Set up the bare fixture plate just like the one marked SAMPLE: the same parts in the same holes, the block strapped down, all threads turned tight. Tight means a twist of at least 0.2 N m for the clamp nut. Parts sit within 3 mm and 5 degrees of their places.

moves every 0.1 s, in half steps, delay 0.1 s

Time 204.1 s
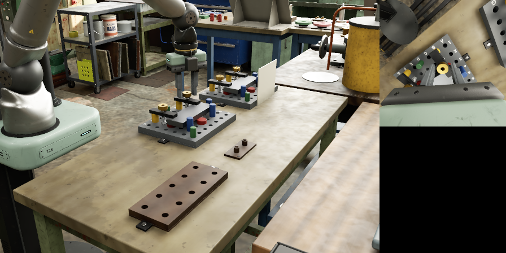C523 R496598546500600500585500552037e425492516

R500500500500392500500
R500500500500392500500
R500502500500402500500
R500502500500420500500
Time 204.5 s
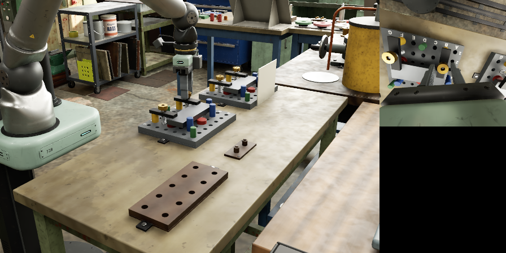C523 R496598546500600500520500598037e427495509

R500500500500454500500
R500500500500484502463
hold
hold
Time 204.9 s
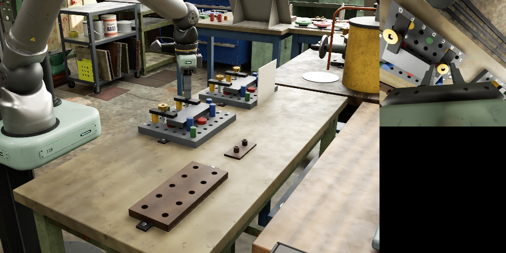C523 R496598546500600500490500599026e428497505

hold
R500500500500508500500
R500500500500536500500
R500500500500568500500
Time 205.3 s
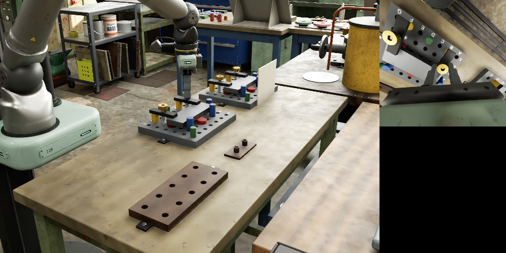C523 R496598546500600500496500600026e428497505

R500500500500590500500
R500500500500604500500
R500500500500608500500
R500500500500610500500
